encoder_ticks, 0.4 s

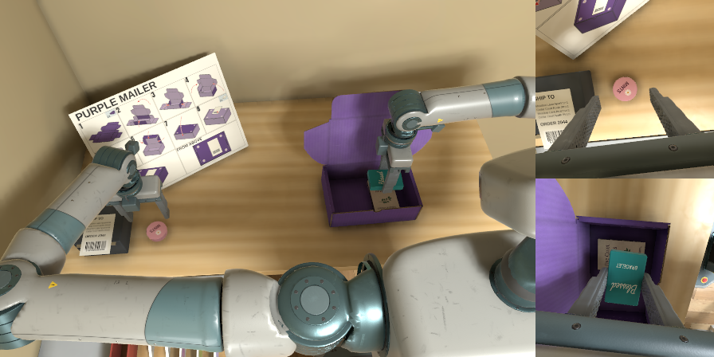R joints 80 21 -94 110 -101 86 4, 510 -28 116, 0 -1 -100, -100 7 0, 54. L joints 96 88 -114 106 82 -66 21, 467 592 107, 12 0 -99, 0 -100 0, 81. Torso joints 762. Base. Camera -111 297 1081, 56 -2 -83, -8 -100 -3
2961,2289,978,3305,897,3031,2095,54,3140,3044,752,3259,2984,1295,2284,81,762,0,0,2048

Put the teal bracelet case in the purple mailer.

2931,2167,962,3221,869,3021,2089,48,3140,3044,752,3261,2983,1293,2286,81,762,0,0,2048
